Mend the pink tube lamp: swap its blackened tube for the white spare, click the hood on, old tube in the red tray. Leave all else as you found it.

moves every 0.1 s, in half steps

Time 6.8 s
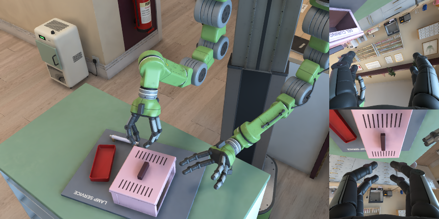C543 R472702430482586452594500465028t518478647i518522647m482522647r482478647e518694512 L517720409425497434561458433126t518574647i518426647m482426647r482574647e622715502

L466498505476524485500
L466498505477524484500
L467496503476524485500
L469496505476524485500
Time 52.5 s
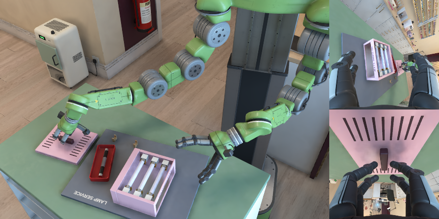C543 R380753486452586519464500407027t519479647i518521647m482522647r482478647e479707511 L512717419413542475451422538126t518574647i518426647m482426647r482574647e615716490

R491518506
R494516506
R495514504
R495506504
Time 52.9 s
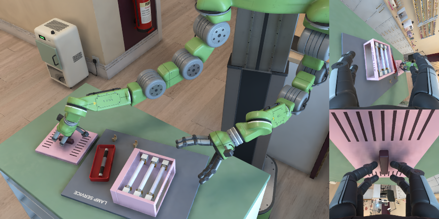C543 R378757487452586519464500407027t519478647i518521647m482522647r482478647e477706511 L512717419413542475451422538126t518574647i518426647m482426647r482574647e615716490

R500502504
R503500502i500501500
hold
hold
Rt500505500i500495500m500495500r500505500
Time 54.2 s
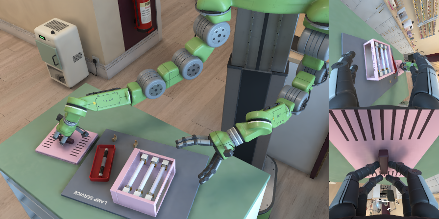C543 R378757487452586519464500407016t518484647i518516647m482510647r482490647e477706511 L512717419413542475451422538126t518574647i518426647m482426647r482574647e615716490

Ri500499500m500499500r500501500
Rt500515493i500478490m500478488r500522488
Rt500529484i500460475m500461471r500539471
Rt500533480i500455468m500455464r500545463
Rt500535477i500453464m500452458r500548458
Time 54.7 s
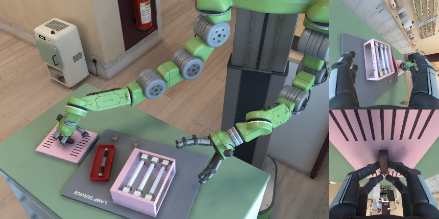C543 R378757487452585519464500407011t518487646i518514646m482510647r482490647e477707511 L512717419413542475451422538126t518574647i518426647m482426647r482574647e615716490

R504486500t500536475i500452461m500450455r500550455
R509462496498496499500t500534478i500454465m500452459r500548459
R520438486498486499500t500528484i500460473m500457468r500542468
R539426475500474500500t500529483i500459472m500456466r500543466
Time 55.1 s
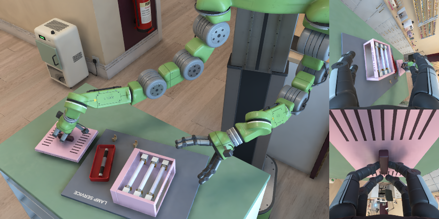C543 R380751485451586516468500405011t518487645i518514646m482510647r482490647e479707511 L512717419413542475451422538126t518574647i518426647m482426647r482574647e615716490

R552422469500468500500t500532480i500455467m500453461r500547461
R557424465500466500500t500535476i500452461m500450455r500550455
R559432461500464500500
R561442458500464500500
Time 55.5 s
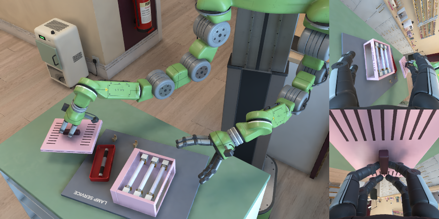C543 R392735477448585503494500400011t518487645i518514646m482510647r482490647e487709512 L512717419413542475451422538126t518574647i518426647m482426647r482574647e615716490

R566452454501464498500
R573460451501464498500
R578468449500464500500
R579472448500464500500
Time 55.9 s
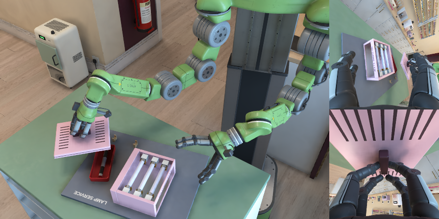C543 R407727466449585489521500402011t518487645i518514646m482510647r482490647e495710511 L512717419413542475451422538126t518574647i518426647m482426647r482574647e615716490

R580476446500464500500
R583480445498464499500
R583484445499464497500
R584486444501464498500
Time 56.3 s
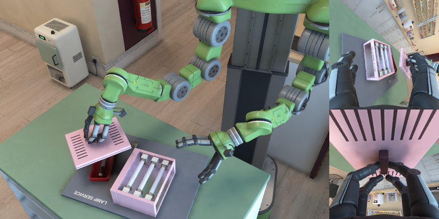C543 R424723453454585476547500411011t518487645i518514646m482510647r482490647e502711511 L512717419413542475451422538126t518574647i518426647m482426647r482574647e615716490

R585488442500464500500
R584488444500464500500e528498493
R583490445501464498500e526496492
R583492445498464499500e522498490
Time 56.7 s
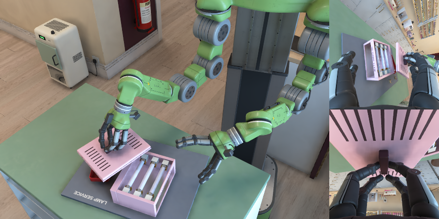C543 R443721440462586465569500427011t518487645i518514646m482510647r482490647e509711509 L512717419413542475451422538126t518574647i518426647m482426647r482574647e615715490

R583496445498464499500e521502489
R582496447500464500500e520500486
R577504451500464500500e520500491 Le496506495
R570516458500466500500
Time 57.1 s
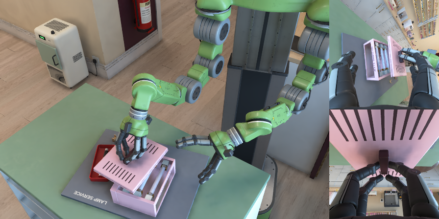C543 R460721428473586456586500449011t518487645i518514646m482510647r482490647e514712507 L512717419413542475451422538126t518574647i518426647m482426647r482574647e615716490

R556528471498472499500
R535532484498480499500
R517528496500488500500
R506514501
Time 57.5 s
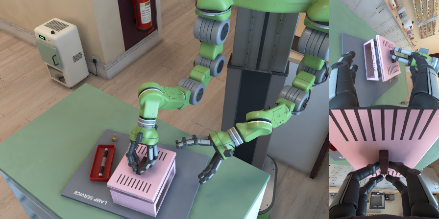C543 R469728423481586452593500463011t518487645i518514646m482510647r482490647e516715508 L512717419413542475451422538126t518574647i518426647m482426647r482574647e615716490

R503504502
hold
hold
hold
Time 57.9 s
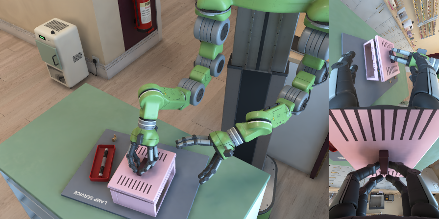C543 R469729423481586452593500464011t518487645i518514646m482510647r482490647e517716508 L512717419413542475451422538126t518574647i518426647m482426647r482574647e615716490

R502508501498500499500
R503518502497500501500
R502522504497500501500
R502524504
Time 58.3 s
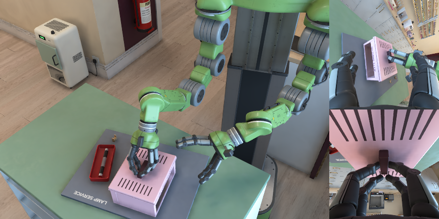C543 R469733423481585450593499464011t518487645i518514646m482510647r482490647e517718509 L512717419413542475451422538126t518574647i518426647m482426647r482574647e615716490

R501526503
R502526501
R503534502
R503544502
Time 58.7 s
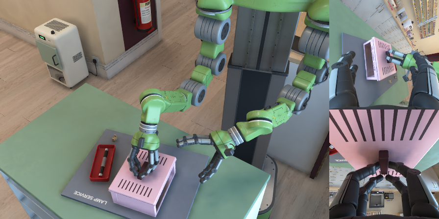C543 R469735423480583449593500464011t518487645i518514645m482510647r482490647e518720510 L513717420413542475451422539126t518574647i518426647m482426647r482574647e615716490

R502546501
R502542501
R502526501
R502510501
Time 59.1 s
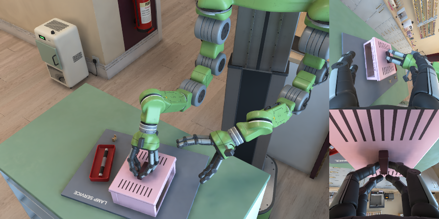C543 R469735423480584449593500463011t518487645i518513645m482510647r482490647e518720510 L513717419413542475451422538126t518574647i518426647m482426647r482574647e615716490

R502500501
R502494501
R502492501
R502490501
hold
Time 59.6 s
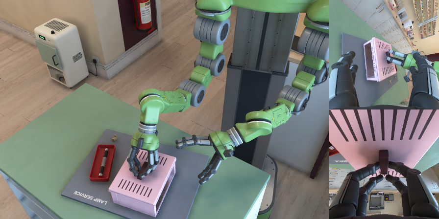C543 R469735423481585450593499464011t518487645i518514645m482510647r482490647e518720510 L512717419413542475451422538126t518574647i518426647m482426647r482574647e615716490

hold
hold
R503492502
R503494502t500519490i500471485m500470482r500530482 L510494504
R503496502t500501500i500499500m500499500r500501500 L517486506
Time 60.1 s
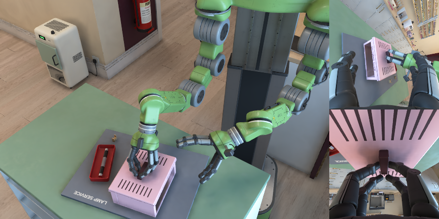C543 R469734423481585450593499463012t518487645i518514646m482510647r482490647e518720510 L513716420413542475451422538126t518574647i518426647m482426647r482574647e615716491

R503498502t500499500i500501500m500501500r500499500 L527476510
Rt500499500m500502500r500498500 L535468512
R502496504t500499500i500500499m500503500r500497500 L539462512
R505492508t500498499i500501499m500504500r500496500e498496499 L544460513500502500500e512504503
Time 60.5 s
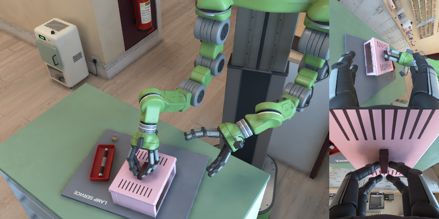C543 R469734423481585450593499464017t518484646i518517646m482513647r482488647e517719510 L520709422413542475451422538126t518574647i518426647m482426647r482574647e618715493

R506480513t500490500i500508500m500512500r500488500e501492503 L545458514e512504503
R509464520t500485501i500516500m500517499r500482499 L545458514e512502503
R512444526t500484501i500516500m500517499r500482499 L543460514e507502500
R513426529t500491501i500509501 L537466513e505506496
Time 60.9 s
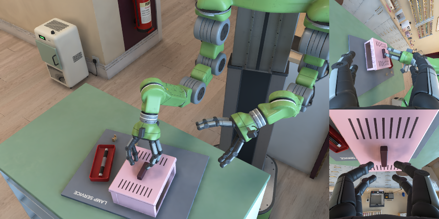C543 R471724427481585450593500464048t518468646i518532646m482529647r482470647e518717511 L530701425413542475451422539126t518574647i518426647m482426647r482574647e621716494

R513412529t500498501e498476499 L530470509e503502495
R514408527r500498500e494482491 L524478507e502500497
R511418523t500501500 L516486505e500502496
R507434519
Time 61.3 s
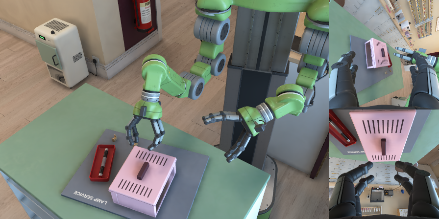C543 R473706433481585450593500464050t518467647i518533647m482533647r482467646e516709509 L534696425413542475451422539126t518574647i518426647m482426647r482574647e621717493

R506458513
R503482507
hold
hold
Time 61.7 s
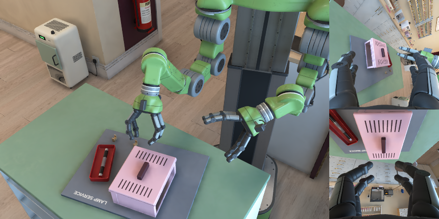C543 R473702434481585450593499464050t518467647i518533647m482533647r482467646e515705508 L534697426413542475451422539126t518574647i518426647m482426647r482574647e621717493

hold
hold
hold
hold
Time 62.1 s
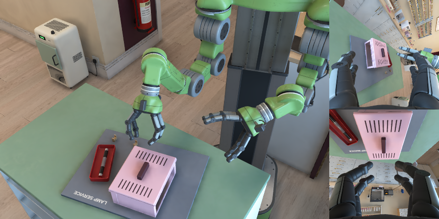C543 R473702434481585451593499464050t518467647i518533647m482533647r482467646e515705508 L534697425413542475451422539126t518574647i518426647m482426647r482574647e621717493

hold
hold
hold
hold
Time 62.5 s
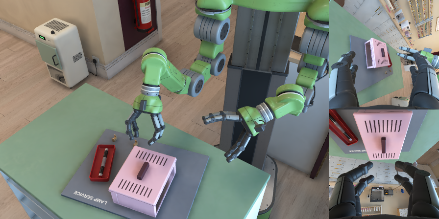C543 R473702434481585450593499464050t518467647i518533647m482533647r482467646e515705508 L534697426413542475451422539126t518574647i518426647m482426647r482574647e621717493

done
